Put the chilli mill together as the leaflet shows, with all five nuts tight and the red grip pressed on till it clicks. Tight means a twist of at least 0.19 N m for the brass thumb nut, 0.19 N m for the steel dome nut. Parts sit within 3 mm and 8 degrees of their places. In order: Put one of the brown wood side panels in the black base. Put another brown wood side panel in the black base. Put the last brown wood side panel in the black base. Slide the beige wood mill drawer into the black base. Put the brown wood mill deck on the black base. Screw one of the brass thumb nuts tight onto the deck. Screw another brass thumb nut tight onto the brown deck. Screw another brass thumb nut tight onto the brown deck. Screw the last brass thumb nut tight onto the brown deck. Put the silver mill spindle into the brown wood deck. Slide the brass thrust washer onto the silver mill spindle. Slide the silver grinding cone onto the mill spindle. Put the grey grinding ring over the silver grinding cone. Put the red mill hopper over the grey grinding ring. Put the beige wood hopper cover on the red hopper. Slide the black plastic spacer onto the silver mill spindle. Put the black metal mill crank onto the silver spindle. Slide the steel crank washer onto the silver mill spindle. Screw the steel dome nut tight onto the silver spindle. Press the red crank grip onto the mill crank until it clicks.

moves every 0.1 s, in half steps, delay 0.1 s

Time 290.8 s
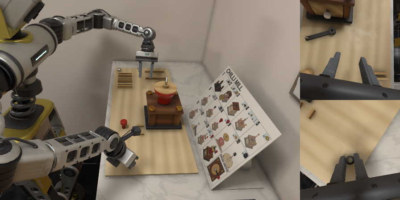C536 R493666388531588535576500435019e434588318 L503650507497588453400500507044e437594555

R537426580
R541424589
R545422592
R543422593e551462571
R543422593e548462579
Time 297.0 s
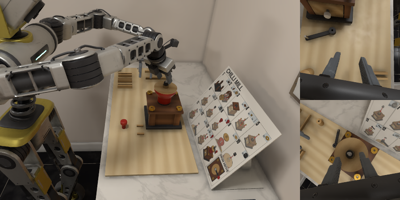C536 R522619454531588536575501434042e463569375 L503650507497588453400500507044e437594555

R439484431498532501500
R431500422500538500500
R427508415500542500500
R424510412499544503500e452454439
R424512412499546503500e451458446
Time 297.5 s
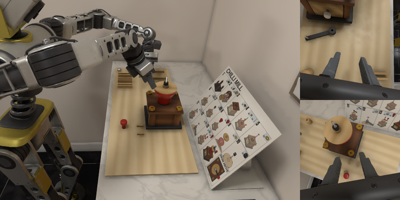C536 R507615437540588526555500417042e454556356 L503650507497588453400500507044e437594555

R425512414498546501500e452466449
R431512422498540501500e458476458
R442510432498534501500e464484464
R460506452498526501500e476490476
R475504470499516503500e485494487
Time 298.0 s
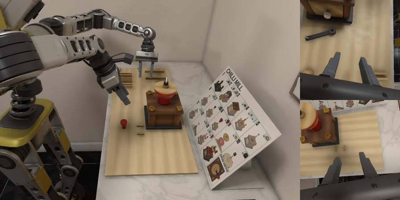C536 R486618413547588508516500401042e442547342 L503650507497588453400500507044e437594555

R489504485499508503500
hold
hold
hold
L507502490
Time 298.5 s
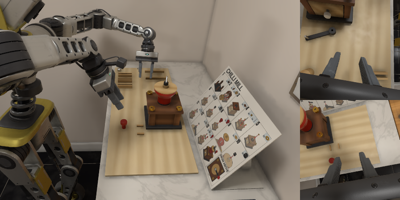C536 R483619409547588504508500400042e440547341 L503650507497588453400500507044e437594555

L515504480
R500500500 L527508463
L537512447
L546516432
L550518428
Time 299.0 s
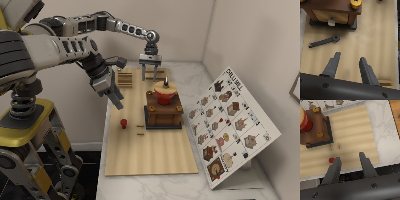C536 R483619409546588503508500400042e440547341 L509652499497588453400500507044e444596551

L544520438
L534520454
L521518473
L509514487
L504508494
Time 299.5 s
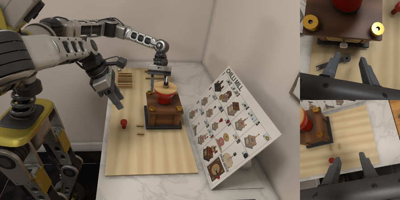C536 R483619409546588503508500400042e440547341 L519656485496588453400500507044e456599540

hold
hold
hold
L499506503
L499516503
L501530502
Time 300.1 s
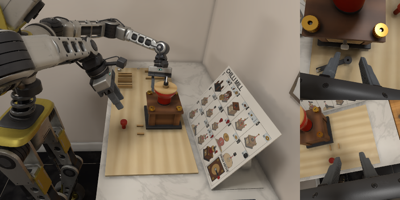C536 R483619409546588503508500400042e440547341 L519658484497588453400500507044e456600539

L500540500
L500542500
L500536500502502499500
L500524500
L500512500500500500500
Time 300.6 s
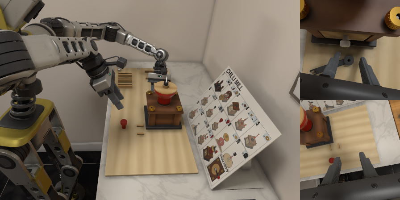C536 R483619409546588503508500400042e440547341 L519668484497588453400500508044e457604538

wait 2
L500500500
hold
L500500500500500500460
L500500500500500500460
L500500500500500500467
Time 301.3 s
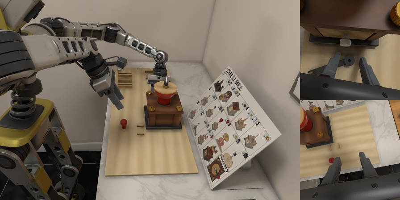C536 R483619409546588503508500400042e440547341 L519670484497588453400500508033e457605537

hold
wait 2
L500492500
L500482500
L502458499500496500500
L503434497500488500500
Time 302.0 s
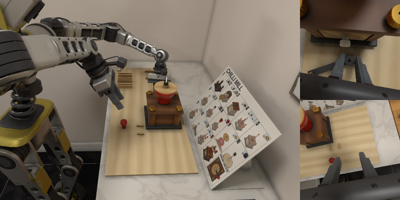C536 R483619409546588503508500400042e440547341 L519668484496588453400500508023e457604538

L505414491500474500500
L505404487500460500500e483454525
L508402483500446500500e484452523
L510406480500434500500e486456517
L512414479500428500500
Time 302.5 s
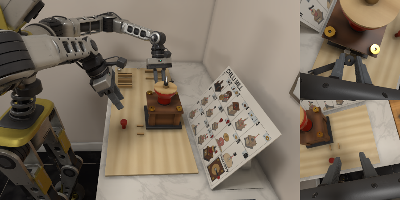C536 R483619409546588503508500400042e440547341 L521643481513589456404500471023e453594543

L510422480499428498500
L511434482497426499500
L509446482498426501500
L509460481500426500500
L507466481500426500500
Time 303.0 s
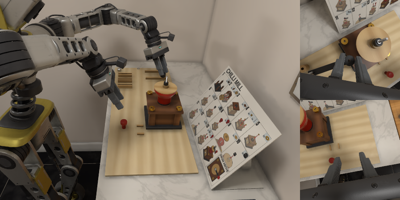C536 R483619409546588503508500400042e440547341 L523625476537588472439500421023e453584543

L506470484500426500500
L506470484500424500500e536466450
L504470485500424500500e538464440
L501470484500426500500e535464438
L501470484500426500500e534470431
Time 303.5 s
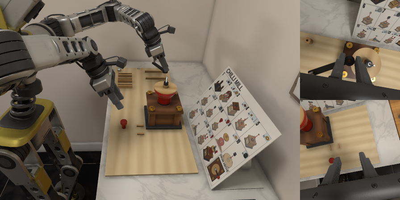C536 R483619409546588503508500400042e440547341 L525616471547588506513500401023e462576531

L501470484500426500500
L498470481500426500500
L496470482500428500500e519468423
L496478482499434498500e508454428
L497486484499442498500e500452434
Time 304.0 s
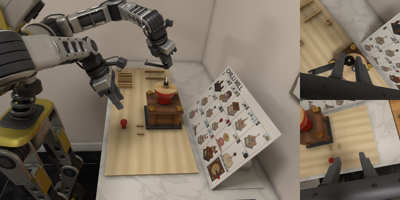C536 R483619409546589503508500400042e440547341 L525609467534588532569501427023e470568511

L497496488500456500500e498466448
L497506495500472500500e497480466
L499512498500488500500
L499512498500496500500e499494494
Le498494496
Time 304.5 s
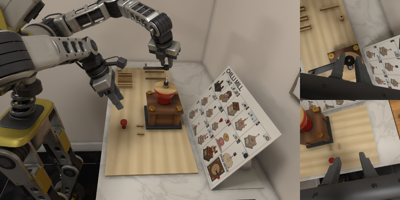C536 R483619409546588503508500400042e440547341 L524609464521588542590500456023e470560499

L500500500
hold
hold
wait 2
L502500495498500501500
L501502488
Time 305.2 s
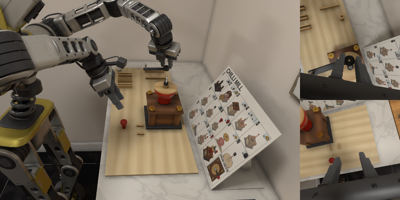C536 R483619409546588503508500400042e440547341 L524609464521588543590500457023e470560498

L502502479496500502500
L503504472496500502500
L504506476496500502500
L504508485
L501508493498500501500
